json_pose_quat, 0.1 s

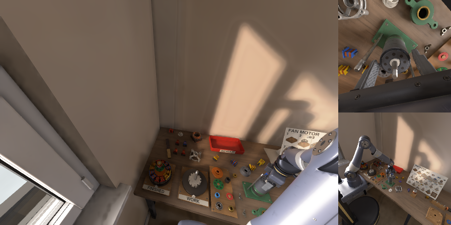R 424 -226 131, 0 0 -100, -85 52 0, 70. Base. Camera 25 179 764, 77 24 -59, 30 -95 0
{"arm": {"position": [0.424, -0.226, 0.131], "rotation": [0.001, -0.490, 0.872, -0.002], "gripper": 0.070}, "base": [0.000, 0.000, 0.000]}

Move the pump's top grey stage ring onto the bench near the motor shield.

{"arm": {"gripper": 0.030}}
